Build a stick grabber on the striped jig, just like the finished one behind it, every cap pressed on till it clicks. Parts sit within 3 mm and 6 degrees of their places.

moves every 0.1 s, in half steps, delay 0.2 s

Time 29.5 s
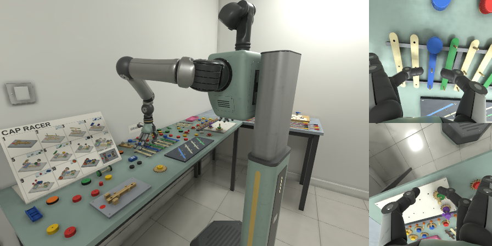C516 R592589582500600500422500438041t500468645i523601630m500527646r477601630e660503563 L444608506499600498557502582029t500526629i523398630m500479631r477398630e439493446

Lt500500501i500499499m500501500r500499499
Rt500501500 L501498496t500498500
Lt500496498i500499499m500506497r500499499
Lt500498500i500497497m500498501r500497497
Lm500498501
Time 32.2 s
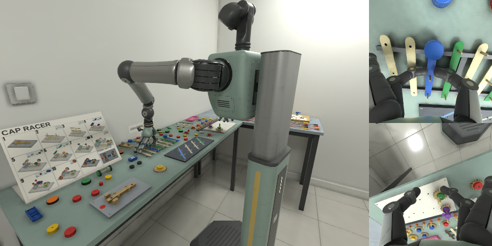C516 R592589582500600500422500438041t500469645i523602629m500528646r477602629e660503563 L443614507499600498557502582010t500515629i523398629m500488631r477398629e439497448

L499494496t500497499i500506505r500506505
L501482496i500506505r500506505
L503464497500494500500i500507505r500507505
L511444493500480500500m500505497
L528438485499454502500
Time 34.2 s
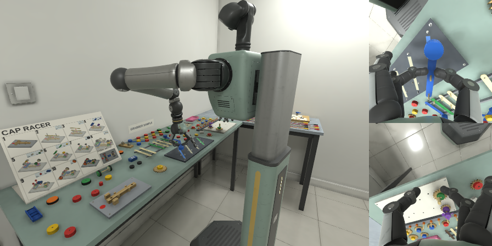C516 R592589582500600500422500438041t500469645i523602629m500528646r477602629e660503564 L495603482510599502403510480009t500516629i523418643m500488631r477417643e435507437

L501508498
hold
hold
hold
L501506498
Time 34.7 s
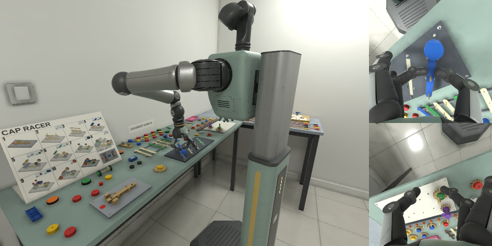C516 R592589582500600500422500438041t500469645i523602629m500528646r477602629e660503564 L496607482509600503404510473009t500516629i523418643m500488631r477418643e436509437

L501516498
L501520498
L501516498
L501512498
L501506498
hold
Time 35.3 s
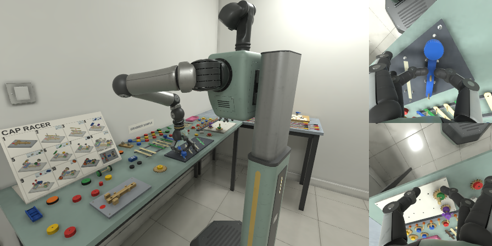C516 R592589582500600500422500438041t500469645i523602629m500528646r477602629e660503564 L496611482510600503404510473009t500516629i523418643m500488631r477418643e436512438

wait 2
L501500498
L501502498
L501504498
L501506498
L501506498
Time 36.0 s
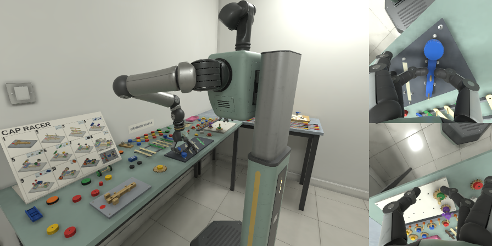C516 R592589582500600500422500438041t500469645i523602629m500528646r477602629e660503564 L496612482510600503404510473009t500516629i523418643m500488631r477418643e436513438

hold
L501500498500498500500
hold
hold
Lm500504498
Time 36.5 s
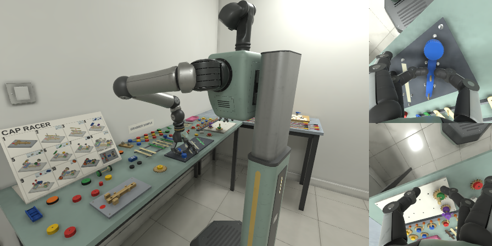C516 R592589582500600500422500438041t500469645i523602629m500528646r477602629e660503564 L497613482510599503404510473009t500516629i523418643m500488631r477417643e436514438

Lt500499500m500501500
Lt500501500m500499500
hold
Lt500502500m500499500
Lt500502500m500498500
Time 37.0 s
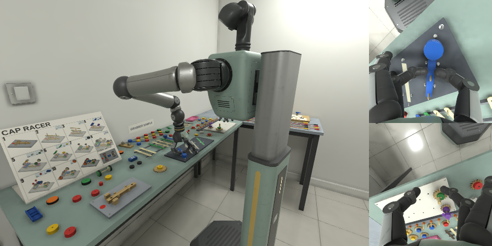C516 R592589582500600500422500438041t500469645i523602629m500528646r477602629e660503564 L497613482510599503404510473010t500516629i523418643m500488631r477417643e436514438

Lt500504500m500496500
Lt500506500i500493496m500493500r500495497
Lt500504500i500488493r500487492
Li500485490r500484489
Li500487491m500498500r500487491
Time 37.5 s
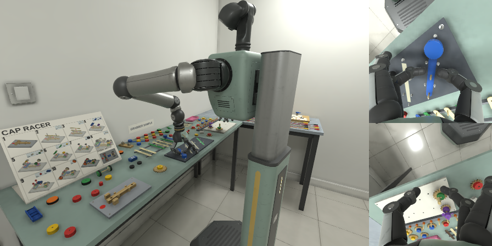C516 R592589582500600500422500438041t500469645i523602629m500528646r477602629e660503564 L497613482510599503404510473022t500521629i523410638m500481631r477409638e436514438

Li500491493r500491493
Li500495496
L501488498
L499474497500502500500
L496456501500514500500i500499499
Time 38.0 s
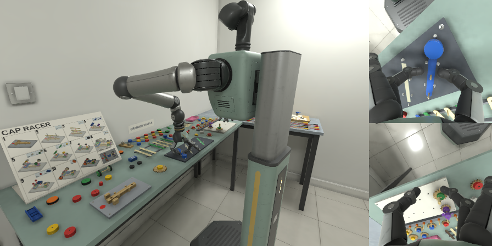C516 R592589582500600500422500438041t500469645i523602629m500528646r477602629e660503564 L497612482510600503404510472024t500522629i523398630m500480631r477398630e436513438

L489444507500530500500
L476448524502558501500e502452513
L463460539501584503500e505452525
L450476554501598503500e512460535
L442490559501602504500e513468540
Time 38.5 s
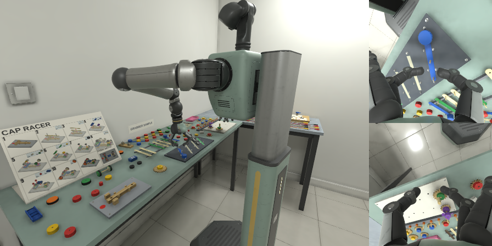C516 R592589582500600500422500438041t500469645i523602629m500528646r477602629e660503564 L491600488509600499401509514024t500522629i523398629m500480631r477398630e436502440

L439496561503604505500e518474543
L439498561503606503500e520474544
L440498559506604502500e520476538
L442498559506602502500e518476535
L445500556506604502500e520478536
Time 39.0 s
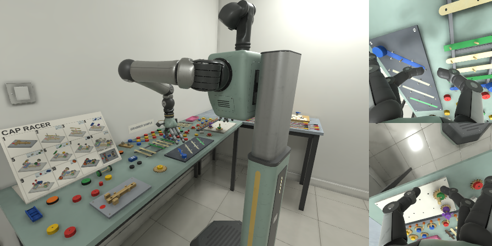C516 R592589582500600500422500438041t500469645i523602629m500528646r477602629e660503564 L474599506502600495464505593024t500522629i523398629m500480631r477398630e440494450

L449502549506604502500e516480528
L458516539504596499500e515490526
L468528530504582499500
L480532517504558501500
L489532509502536501500
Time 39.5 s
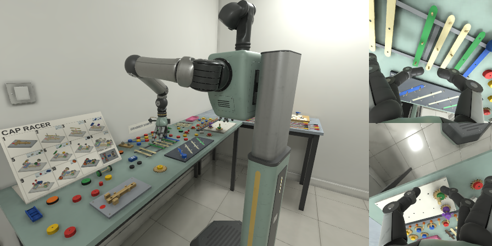C516 R592589582500600500422500438041t500469645i523602629m500528646r477602629e660503563 L463602518500600498543502590024t500522629i523398629m500480631r477398630e445491458

L495524503502518501500
L499512497
hold
L501500496
hold
